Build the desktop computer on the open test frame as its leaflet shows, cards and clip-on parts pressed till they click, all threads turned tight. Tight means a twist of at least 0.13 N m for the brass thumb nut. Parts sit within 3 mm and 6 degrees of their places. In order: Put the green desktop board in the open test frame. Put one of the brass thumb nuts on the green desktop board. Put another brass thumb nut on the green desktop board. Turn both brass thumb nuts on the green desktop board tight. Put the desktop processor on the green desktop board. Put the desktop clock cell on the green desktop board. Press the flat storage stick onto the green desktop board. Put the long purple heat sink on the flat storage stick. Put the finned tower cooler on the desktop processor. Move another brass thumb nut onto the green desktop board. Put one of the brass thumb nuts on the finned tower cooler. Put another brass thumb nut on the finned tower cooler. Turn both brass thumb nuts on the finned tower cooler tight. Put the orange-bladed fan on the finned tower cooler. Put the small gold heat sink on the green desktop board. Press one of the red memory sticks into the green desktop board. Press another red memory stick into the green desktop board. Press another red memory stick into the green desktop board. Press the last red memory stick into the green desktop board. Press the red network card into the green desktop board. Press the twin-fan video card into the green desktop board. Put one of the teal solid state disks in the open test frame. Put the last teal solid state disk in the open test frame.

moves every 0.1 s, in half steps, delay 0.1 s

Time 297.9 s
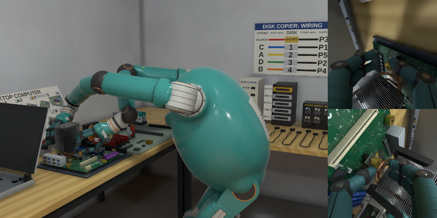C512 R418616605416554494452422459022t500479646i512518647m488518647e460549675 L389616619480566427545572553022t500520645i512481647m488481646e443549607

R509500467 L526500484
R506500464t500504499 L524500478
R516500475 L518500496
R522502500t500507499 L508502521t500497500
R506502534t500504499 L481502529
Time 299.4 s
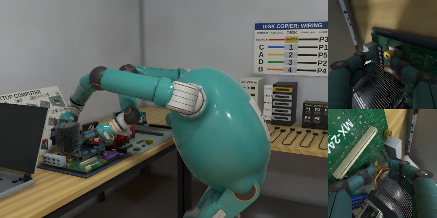C512 R422616600416555493453422458021t500480646i512518647m488518647e461550670 L394615618481566427545572553023t500521646i512481647m488481646e443546603

R480500548t500501500 L456502521t500499500
R471500524t500499500 L464502496
R479500491 L490502478t500501500
R497500475 L511498479
R510500475 L524498489e498472484
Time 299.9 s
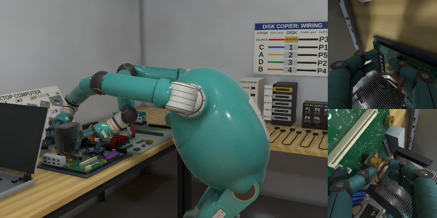C512 R418616606416554494453422459021t500480645i512518647m488518647e460549675 L388616619481566427545572553022t500520646i512481647m488481646e443551607

R509500467 L526500484
R505500462t500503500 L524500478t500499500
R514500475 L519500495
R520502503t500507499 L509502518
R506502534 L479502529t500497499
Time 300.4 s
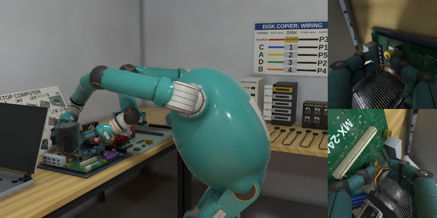C512 R422616600416555493453422458021t500480646i512518647m488518647e462549670 L394615617481566427545572553023t500521646i512481647m488481646e443545604

R482498549t500501500 L456502521t500499500
R471500526t500499500 L467500497
R478500491 L492500478
R495500474 L511498479
R509500473 L522500490
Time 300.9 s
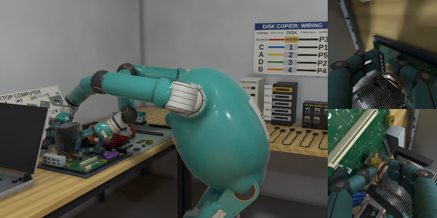C512 R418616606416554494453422459021t500481646i512518647m488518647e460548675 L389616619481566427545572553022t500520646i512481647m488481646e444550608

R511500466 L526502484
R509500460 L523500476
R517500472 L519500495
R523502498t500506499 L513502518
R521502509 L509502524t500497499
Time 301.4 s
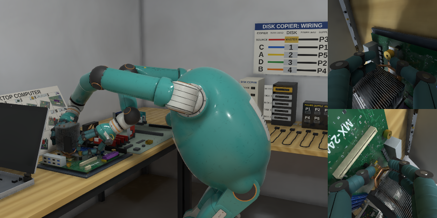C512 R422616600416555493453422458021t500480646i512518647m488518647e462549670 L395615618481566427545572553023t500521646i512481647m488481646e443546604

R511498507t500501500 Lt500499499
Rt500499500
Rt500499500 Lt500501500
R498500505 L496502500
R485500527 L473504508
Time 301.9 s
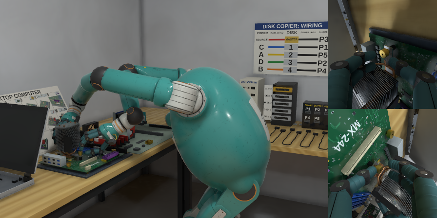C512 R424616602416554493453422459020t500481645i512518647m488518647e461549671 L395616620481566427545572553022t500520645i512481647m488481646e444547606

R471500543500502500500 L450504510498500501500
R471500524 L464504496
R480500493 L493502481
R497500475 L514498480
R510500475 L523498487
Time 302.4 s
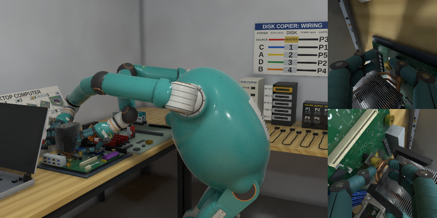C512 R418616605416554495452422459022t500480646i512518647m488518647e461548674 L389616619480565427544573553023t500521645i512481647m488481646e443550607

R510500469 L524498485
R504500466t500503500 L522500479t500499500
R514498480 L518502497t500498500
R524500506t500506499 L510502522t500497500
R507500536500500500500t500503499 L482502530t500497500
